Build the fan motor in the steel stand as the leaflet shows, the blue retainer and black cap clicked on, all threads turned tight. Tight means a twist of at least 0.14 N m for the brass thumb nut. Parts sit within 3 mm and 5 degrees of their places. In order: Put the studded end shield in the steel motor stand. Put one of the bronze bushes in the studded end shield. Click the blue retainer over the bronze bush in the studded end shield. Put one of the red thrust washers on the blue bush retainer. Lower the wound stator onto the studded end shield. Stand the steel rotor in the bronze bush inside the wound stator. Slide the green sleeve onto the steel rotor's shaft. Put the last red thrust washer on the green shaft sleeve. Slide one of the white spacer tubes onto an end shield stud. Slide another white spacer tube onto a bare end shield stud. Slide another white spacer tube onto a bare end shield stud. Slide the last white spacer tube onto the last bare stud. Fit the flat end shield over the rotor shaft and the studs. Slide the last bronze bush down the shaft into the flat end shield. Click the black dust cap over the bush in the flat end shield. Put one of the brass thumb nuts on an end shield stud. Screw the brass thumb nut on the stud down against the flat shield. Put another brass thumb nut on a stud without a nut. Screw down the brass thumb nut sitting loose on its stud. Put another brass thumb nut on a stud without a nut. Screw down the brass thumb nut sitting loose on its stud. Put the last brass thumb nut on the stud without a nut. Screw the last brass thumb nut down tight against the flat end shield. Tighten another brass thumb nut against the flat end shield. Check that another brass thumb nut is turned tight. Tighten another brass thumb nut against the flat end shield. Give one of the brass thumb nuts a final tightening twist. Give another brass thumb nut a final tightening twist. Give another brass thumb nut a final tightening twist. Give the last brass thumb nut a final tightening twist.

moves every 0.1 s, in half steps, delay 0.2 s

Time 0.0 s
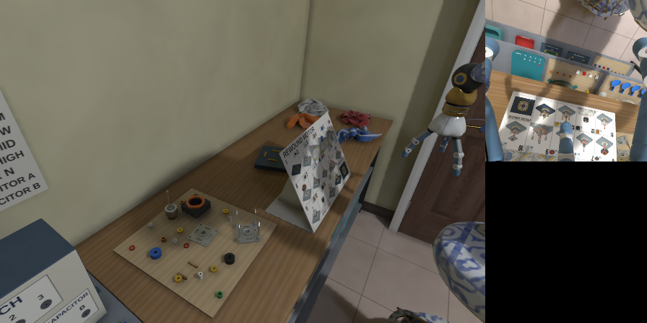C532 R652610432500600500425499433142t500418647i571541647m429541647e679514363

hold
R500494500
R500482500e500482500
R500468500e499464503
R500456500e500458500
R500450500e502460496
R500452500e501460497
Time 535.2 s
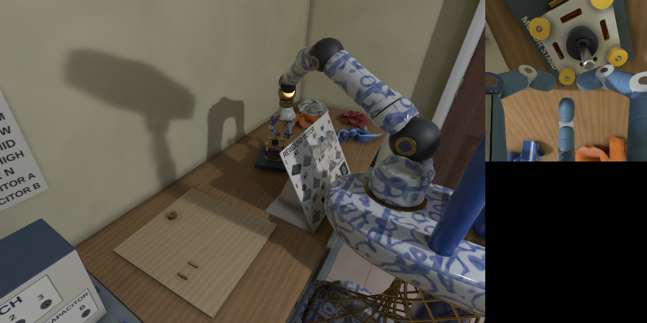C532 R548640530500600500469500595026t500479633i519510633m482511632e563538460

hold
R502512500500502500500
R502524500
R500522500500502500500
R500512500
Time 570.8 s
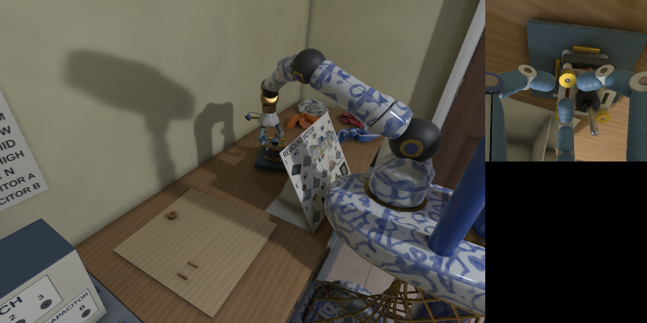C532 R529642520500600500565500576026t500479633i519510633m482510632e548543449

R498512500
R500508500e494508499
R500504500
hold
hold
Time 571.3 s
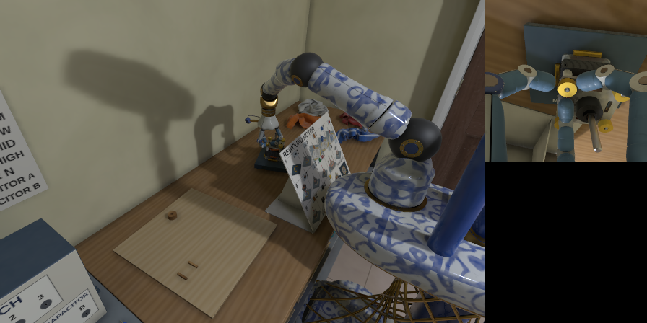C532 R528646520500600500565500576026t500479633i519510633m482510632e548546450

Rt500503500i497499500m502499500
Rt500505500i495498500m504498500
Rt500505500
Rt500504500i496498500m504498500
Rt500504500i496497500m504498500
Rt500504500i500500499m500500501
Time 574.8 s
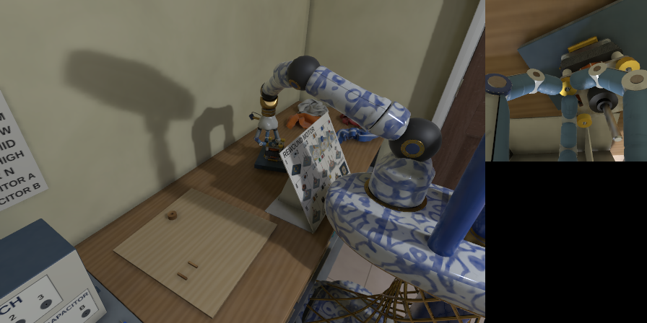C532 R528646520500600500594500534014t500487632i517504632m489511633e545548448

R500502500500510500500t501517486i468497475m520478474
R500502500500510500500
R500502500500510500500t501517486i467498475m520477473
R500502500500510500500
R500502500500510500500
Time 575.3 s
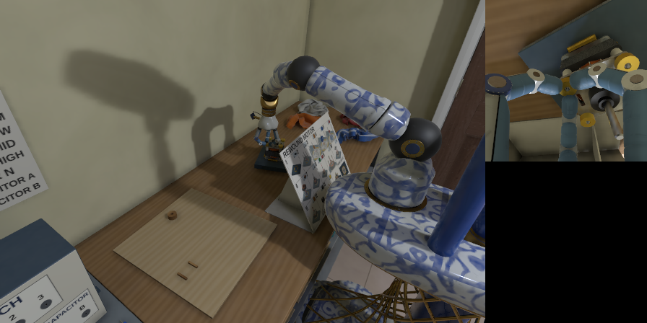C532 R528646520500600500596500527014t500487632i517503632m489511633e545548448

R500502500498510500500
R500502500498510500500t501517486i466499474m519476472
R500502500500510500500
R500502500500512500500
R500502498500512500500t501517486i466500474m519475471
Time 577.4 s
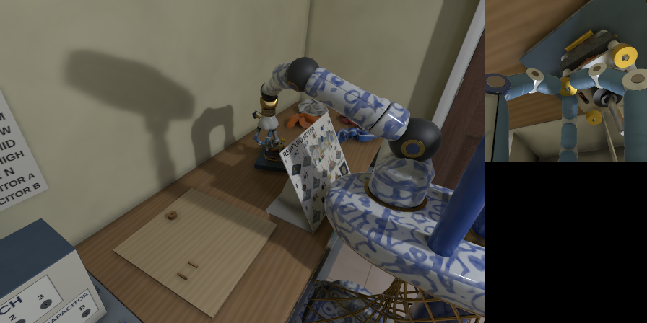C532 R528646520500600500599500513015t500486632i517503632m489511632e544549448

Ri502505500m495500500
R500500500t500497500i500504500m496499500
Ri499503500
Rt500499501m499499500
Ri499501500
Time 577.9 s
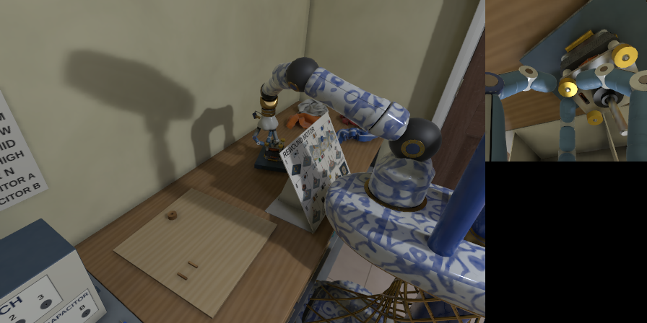C532 R528646520500600500599500512025t500480632i520509632m483512633e544549448

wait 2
R500482500500496500500
R500466500500490500500
R502464500500482500500
R501468502500472500500
R501470504498466500500
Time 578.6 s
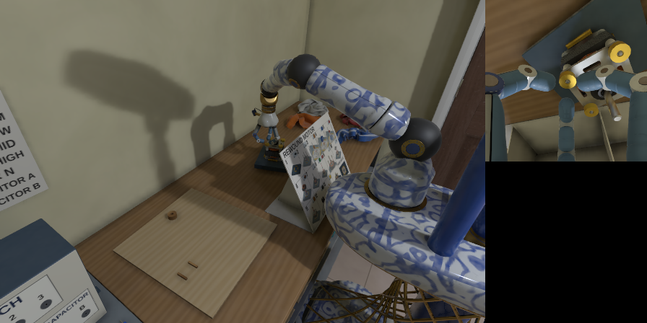C532 R528641520500600500598500518026t500479633i518510632m482511633e545546447

R501468504498466500500e506490499
R502470507500466500500
R503472511500466500500
R506476516500468500500
R507480520500468500500
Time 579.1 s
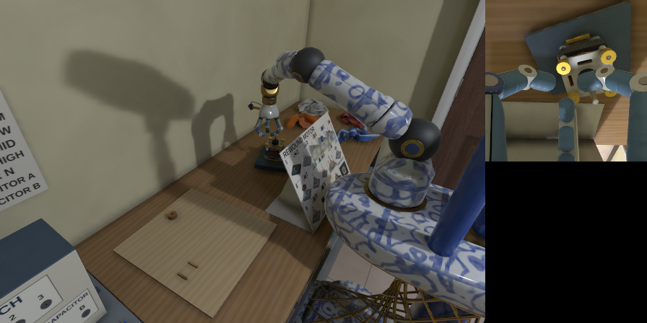C532 R529633521500600500588500548026t500479633i518510632m482511633e547542447

R507486522500468500500
R510492527500466500500
R509500529500466500500
R510506527500468500500
R508512525500468500500
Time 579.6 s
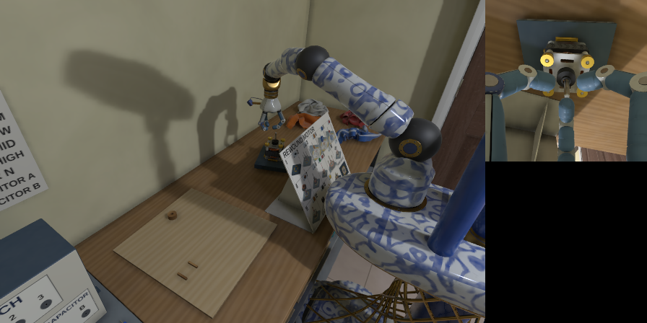C532 R531629528500600500567500574026t500479633i518510632m482511633e552542452

R507518522500466500500
R504524515500466500500
R503526511500468500500
R502528507500468500500
R501528504500468500500
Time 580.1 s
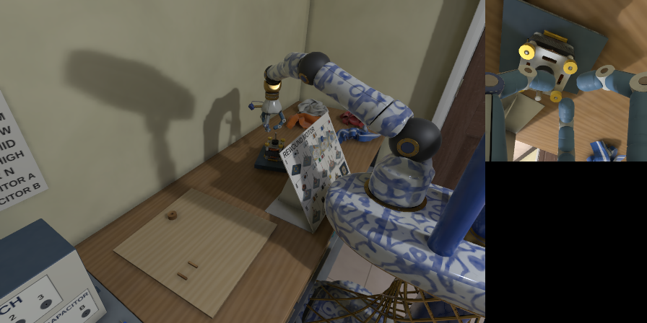C532 R533633533500600500543500590026t500479633i518510632m482511633e555547458

R501528502500476500500
R500528500500486500500
R500516500500492500500
hold
hold
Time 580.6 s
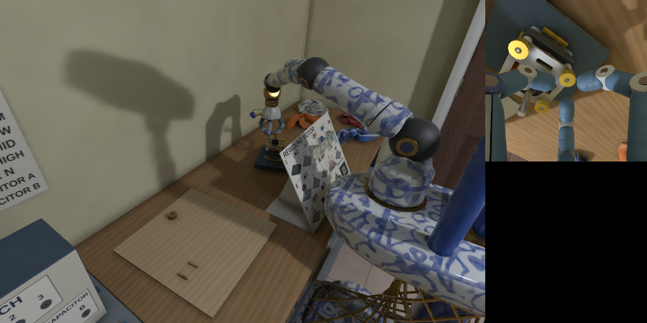C532 R533641534501600500519500598026t500479633i518510632m482511633e556551461

R500506500501502502500
R500514500
R500516498500502500500
R500514500
R500512500500502500500
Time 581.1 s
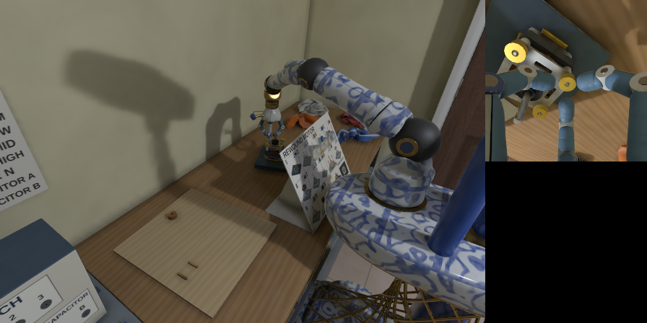C532 R533643534500600500519500598026t500479633i518510632m482511633e556552461

R502510500
hold
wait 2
Rt500505500i496498500m504497500
hold
Rt500505500i496498500m504497500
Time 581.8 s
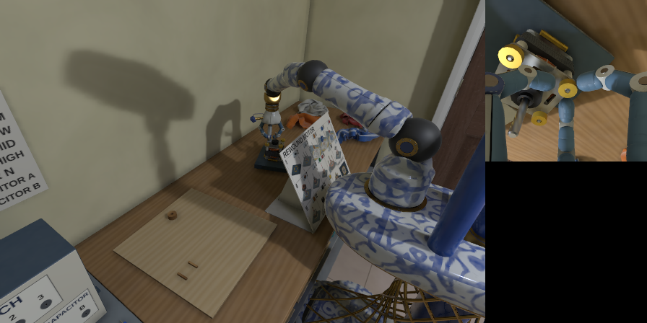C532 R533646534500600500520500598026t500479633i518510632m482511633e556553462

Rt500504500i496498500m504497500
Rt500504500i500500499m500500499
Rt500502500i500500499
Rt500506494i489494492m511494492
Rt500513489i480488484m521488484
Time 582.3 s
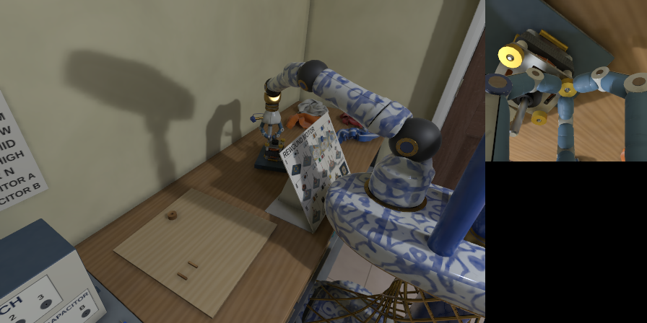C532 R533646534500600500520500598016t500486633i515509633m485508633e556553462

Rt500518485i475485477m526486477
Ri475486477
Rt500518485
hold
Rt500517486i476487479m524487478
Rt500513489i480489484m520490484
Rt500513490i481490485m520490485
R498500500500508500500
R498500500500524500500
R498500500500532500500t500514488i479490483m520489483
R498500500500532500500t500516487i477489481m522488481
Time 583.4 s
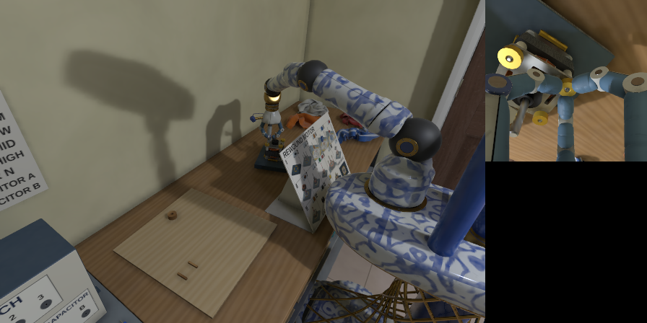C532 R533646534500600500525500597014t500487632i514507632m487507632e556553462

R498500500500526500500t500518485i474488477m523486477
R498500500500518500500t500518484i473488476m523484476
R498502500500512500500
R498502500500510500500i472489475
R498500500500510500500
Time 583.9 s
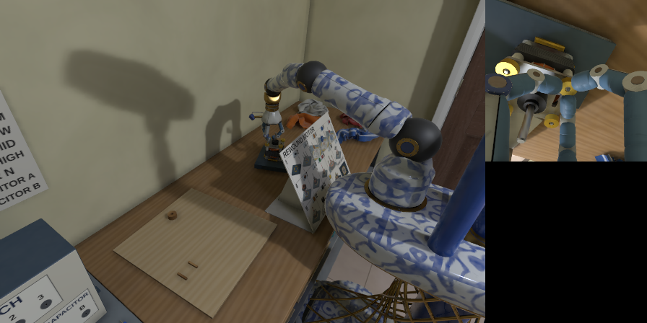C532 R533646534500600500547500588014t500487632i516506632m489509632e555554461

R498500500500510500500
R498500500500510500500i471490476m522482476
R498500500500508500500
R500502500500508500500
R500502500500510500500
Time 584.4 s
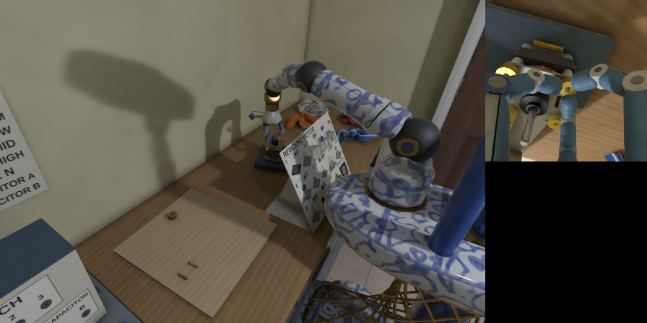C532 R533646534500600500554500584014t500487632i516505632m489510632e555554461

R500502500500510498500i471492475m521481476
R500502500499510498500
R500502500498508500500
R500502500500508500500
R500502500500510500500i470493475m520480476
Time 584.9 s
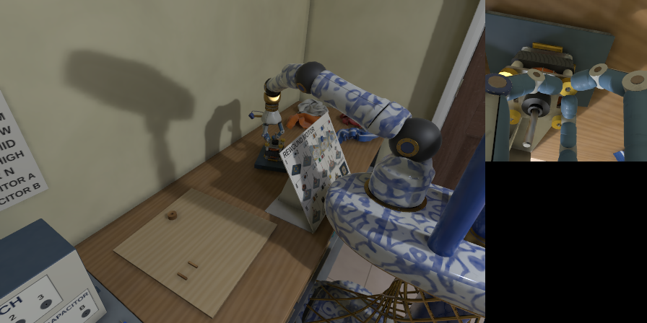C532 R533646534500600500560500580014t500487632i516505632m489510632e554554461

R500502500500510500500
R500502500500510500500
R500502500500510500500i469494474m520478475
R500502500498510500500
R500502500498510500500
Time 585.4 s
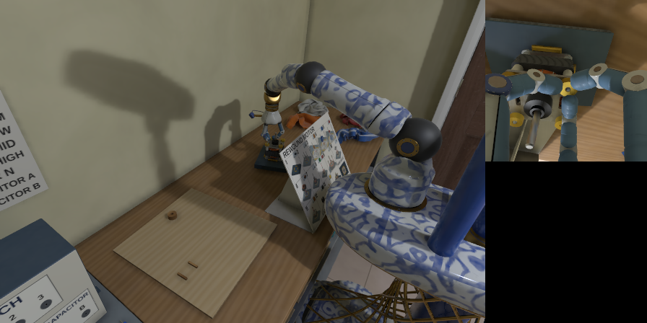C532 R533646534500600501566500575014t500487632i516504632m489511632e554554461

R500502500500510500500t501518485i468496474m519477475e493506496
R500502500500510500500
R500502500500510500500
R500502500500512500500
R500502500500512500500
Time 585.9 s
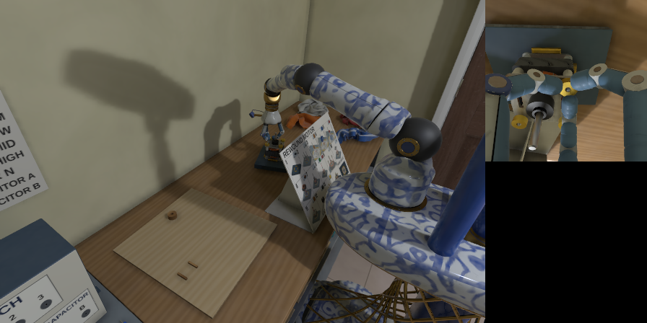C532 R533646534500600500571500570014t500487632i516505632m489511632e553555460

R500502500500510500500t501518485i468497474m519476474
R500502500500510500500
R500502500500510500500
R500502500500510500500t501517486i467498474m519475474
R502502500500510500500
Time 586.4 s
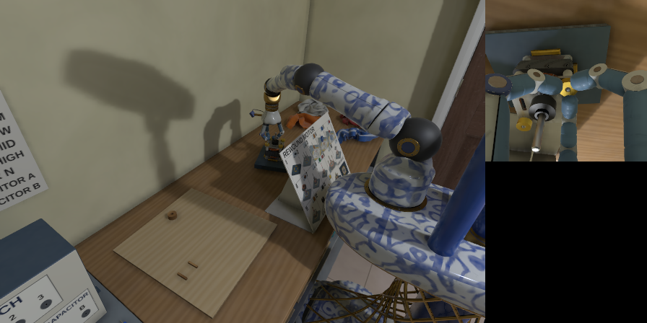C532 R533646534500600500577500564014t500487632i516505632m489511632e553555460

R502502500500508500500
Rt501518486i467499474m518474474
hold
Rt501517485m518474473
Rt501517486i467500474
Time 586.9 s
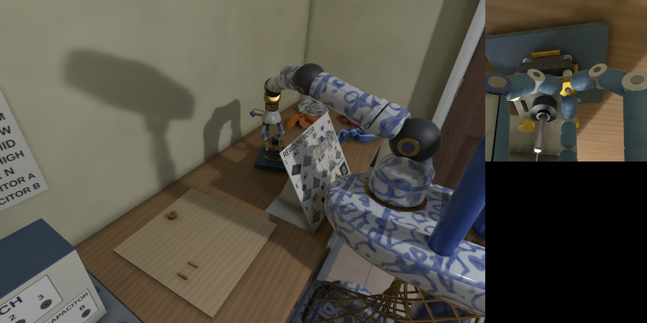C532 R533646534500600500580500560014t500487632i516505632m489511633e553555460

Rt501517486m518473474
Rt501517486
Rt501517486m518473474
Rt501517486
Rt501509493i480498487m513486487
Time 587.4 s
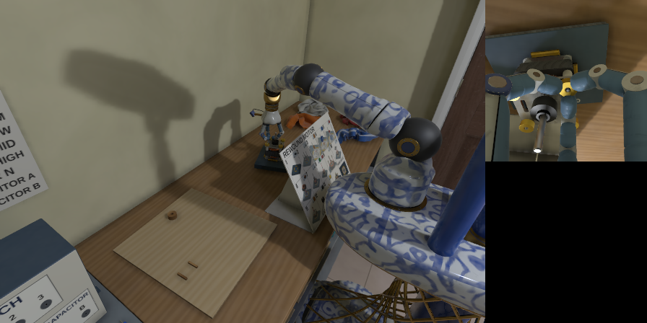C532 R533646534500600500580500561013t500487632i515505632m488510633e553555460

Rt500501500i499500500m501500500
Rt500499500i501500500m500501500
Rt500498500i501501500m498501500
Rt500497500i502502500
Rt500497500i503502500m497501500
R500500500t500494500i504505500m495501500
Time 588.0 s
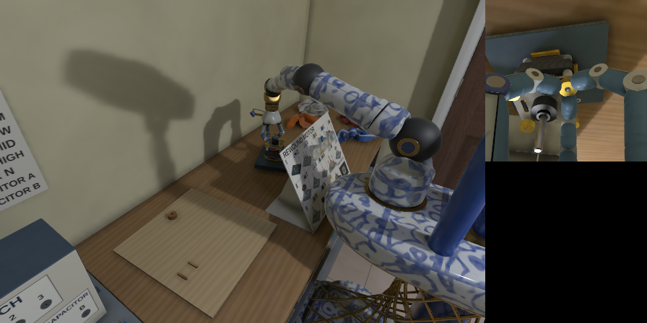C532 R533646534500600500580500560016t500485632i517505632m488511633e553555460

Ri502504500m495500500
Ri500503500
Ri499501500
Ri499501500
Rt500500501
Rm500499500
Ri499500500
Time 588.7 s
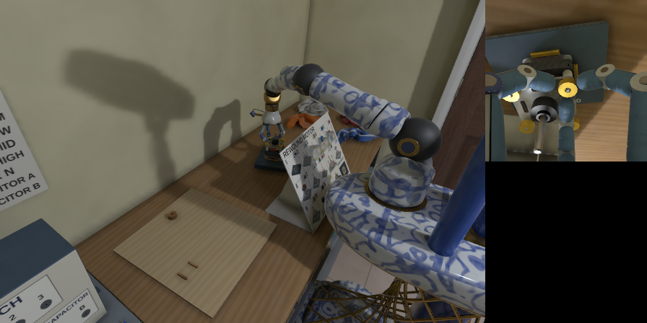C532 R533646534500600500580500560026t500479633i519511632m482511633e553556460

hold
R500490500
R500474500500496500500
R500464498500486500500
R502466499498474500500
R502470499498468500500
R504470499500466500500
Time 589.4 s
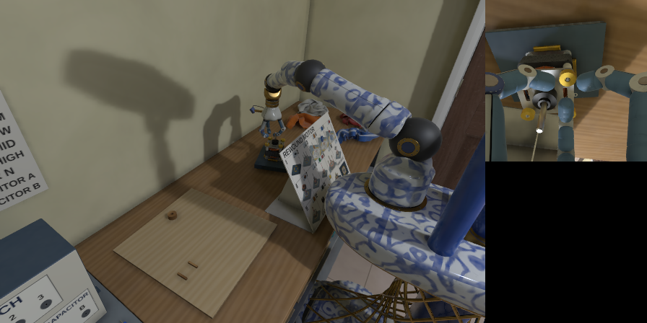C532 R533641534500600501577500564026t500479633i518510632m482510633e553553459

R507468498500466500500
R511470497500468500500
R514474495500468500500
R518476494499466498500
R522480493499466498500
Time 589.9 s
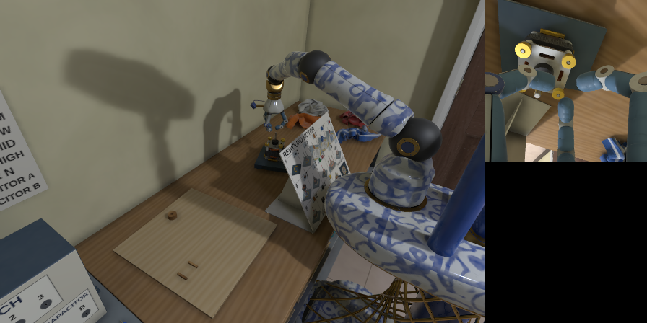C532 R535632534499600500551500586026t500479633i518510632m482510633e555546458

R527490492500468500500
R527496490500468500500
R529500491498466500500
R527508492498466500500
R522516493500466500500e504494499
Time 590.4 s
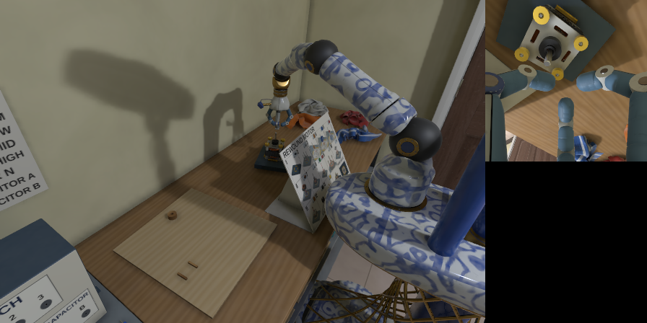C532 R542629531500600500520500598026t500479633i518510632m482510633e558539457

R520520494500468500500
R515524496500468500500
R511528497500466500500
R505530497500466498500
R500530498500472498500
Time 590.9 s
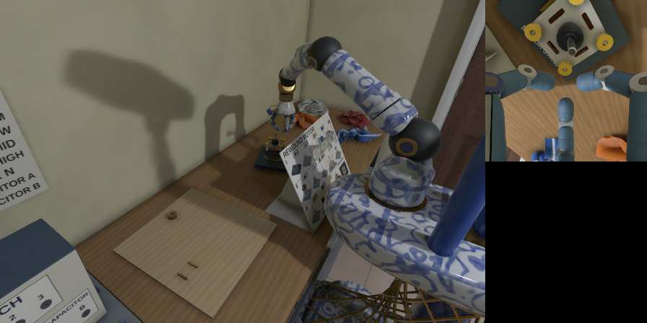C532 R547634530499600500487500599026t500479633i518510632m482510633e561537457

R502528500500480500500
R502522500500490500500
R500510500500496500500
hold
hold
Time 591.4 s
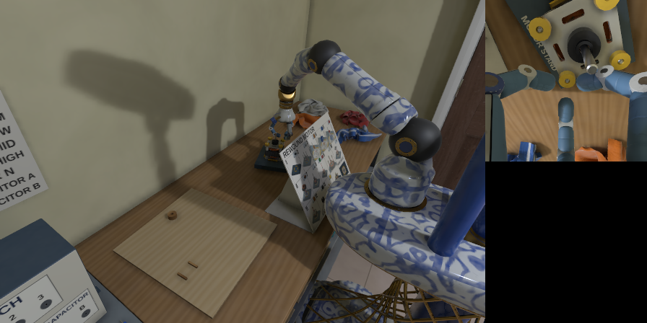C532 R548641530500600500468500595026t500479633i518510632m482510633e562539459

R502512500500502500500
R502524500500504500500
R500520500
R500510500
hold
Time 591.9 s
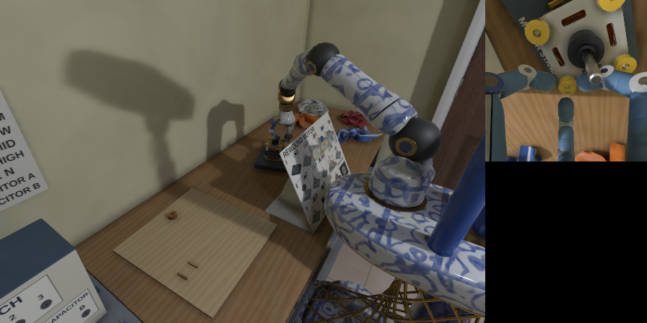C532 R548645530500600500469500595026t500479633i518510632m482510633e561541460

hold
R500500500
hold
Rt500503500i498499500m502499500
Rt500505500i496498500m504498500
Rt500505500i496498500m504498500
Rt500504500i496498500m504498500
Rt500504500i496497500m500500499
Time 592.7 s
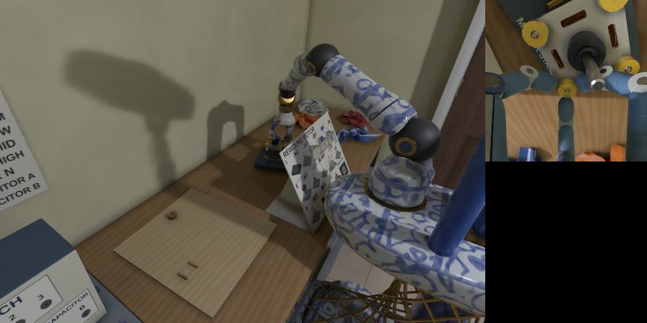C532 R548646530500600500469500595023t500480633i517510632m483510633e561542461

Rt500504500i501500500m500500499
Rt500502500i501500500
Rt500506495i489494492m511493493
Rt500513489i479488483m520488484
Rt500512490i481489485m519489486
Ri481490485
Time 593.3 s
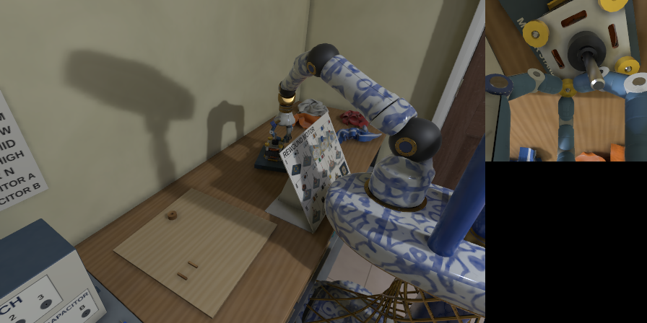C532 R548646530500600500469500595014t500487633i514508632m486508632e561542461

hold
Rt500513490i480490484m519490485
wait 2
R500500500500516500500
R500500500500532500500
R500500500500534500500
R500500500500530500500t500515488i476490481m520487483
R498500500500522500500t500516486i474490478m521485480
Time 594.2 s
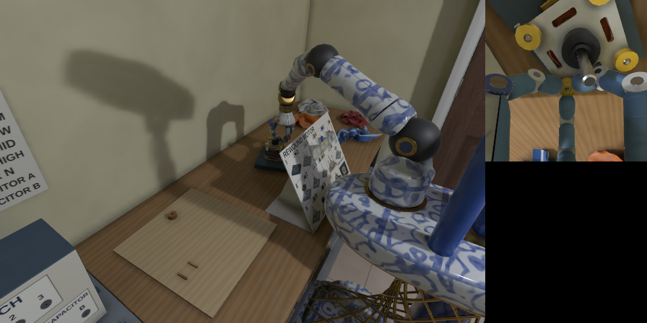C532 R548645530500600500481500598014t500487632i515507633m487509632e561542460

R498500500500514500500t500517485i473490476m521484479
R498500500500510500500i472490476
R498500500500510500500t500518484i471490475m521483478
R498500500500510500500i471490474m522482477
R498500500500508500500
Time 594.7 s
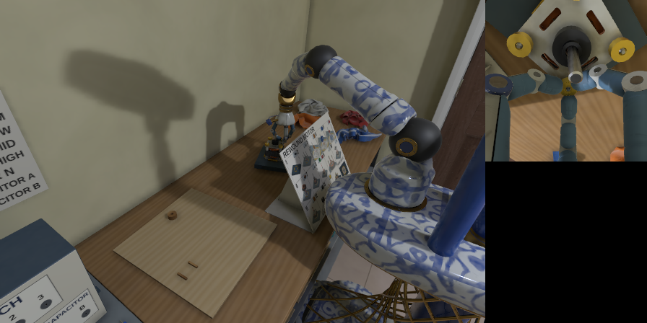C532 R548645530500600500500500600014t500487633i516505633m488511632e560542460

R498500500500508500500
R498500500500508500500i470491474m521481477
R498500500500508500500
R498500500500510500500
R498502500500510500500i469492473m520480477
